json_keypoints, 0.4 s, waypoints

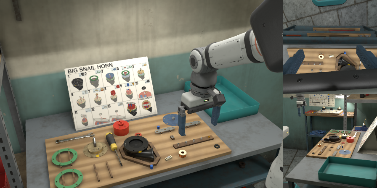R 397 -19 1164, 0 0 -100, 0 100 0, 110. Base. Camera -202 449 1704, 79 -36 -50, -42 -91 -1
{"arm": {"points": [396.3, -18.6, 1284.4, 396.6, -83.6, 1164.4, 396.6, 46.4, 1164.4]}, "base": [0.0, 0.0, 0.000]}

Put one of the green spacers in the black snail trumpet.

{"arm": {"points": [399.0, -18.6, 1283.5, 399.0, -83.6, 1163.5, 399.0, 46.4, 1163.5]}, "base": [59.3, -1.3, -0.020]}
